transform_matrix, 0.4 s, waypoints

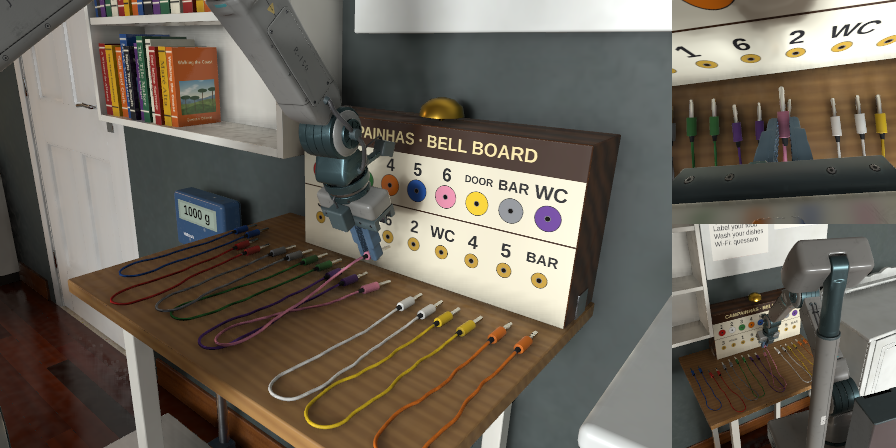R 706 66 74, 42 7 -90, 15 -99 0, 13. Camera 160 -542 394, 58 75 -32, 79 -61 1
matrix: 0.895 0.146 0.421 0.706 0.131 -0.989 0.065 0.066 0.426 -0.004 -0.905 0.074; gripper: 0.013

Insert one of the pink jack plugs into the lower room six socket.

matrix: 0.890 0.179 0.419 0.727 0.160 -0.984 0.080 0.101 0.426 -0.004 -0.905 0.075; gripper: 0.000
